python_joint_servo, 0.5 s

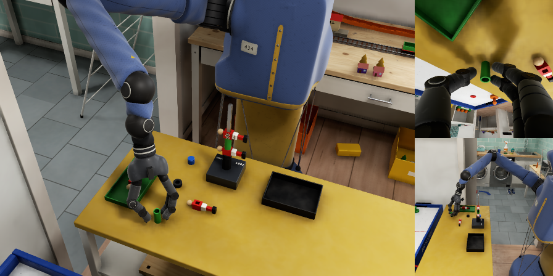R joints 118 33 -121 101 -49 9 30, 890 -95 35, 32 27 -91, -64 77 0, 29, tips 0 -26 177, 15 25 178, -15 25 178. Torso joints 503. Camera 1595 313 1042, -70 -26 -67, -36 93 2
arm.servo_j([2.066, 0.573, -2.107, 1.755, -0.854, 0.149, 0.532])
arm.gripper.move(0.029)
arm.move_thumb(0.000, -0.026, 0.177)
arm.move_index(0.015, 0.025, 0.178)
arm.move_middle(-0.015, 0.025, 0.178)
torso.move(0.503)

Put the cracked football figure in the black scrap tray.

arm.servo_j([2.102, 0.588, -2.096, 1.772, -0.879, 0.175, 0.538])
arm.gripper.move(0.033)
arm.move_thumb(0.000, -0.029, 0.176)
arm.move_index(0.015, 0.027, 0.178)
arm.move_middle(-0.015, 0.026, 0.178)
torso.move(0.504)
